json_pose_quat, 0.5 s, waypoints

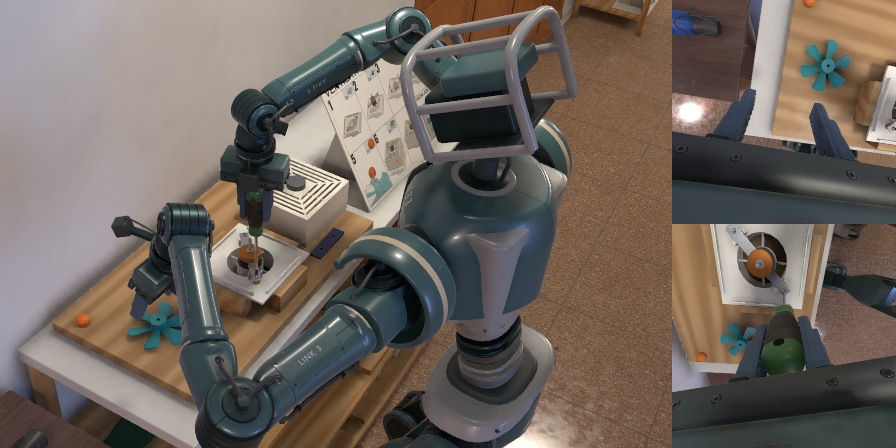R 392 115 244, 0 -1 -100, -92 -39 0, 31. L 390 375 226, 37 2 -93, 6 -100 0, 60. Base. Camera -382 1054 1220, 42 -65 -63, -81 -58 6
{"right": {"position": [0.392, 0.115, 0.244], "rotation": [0.004, 0.833, -0.553, 0.002], "gripper": 0.031}, "left": {"position": [0.390, 0.375, 0.226], "rotation": [0.004, -0.981, -0.032, -0.189], "gripper": 0.060}, "base": [0.000, 0.000, 0.000]}

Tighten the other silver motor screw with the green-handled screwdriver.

{"right": {"position": [0.393, 0.115, 0.250], "rotation": [0.004, 0.904, -0.427, 0.010], "gripper": 0.025}, "left": {"position": [0.390, 0.374, 0.225]}}
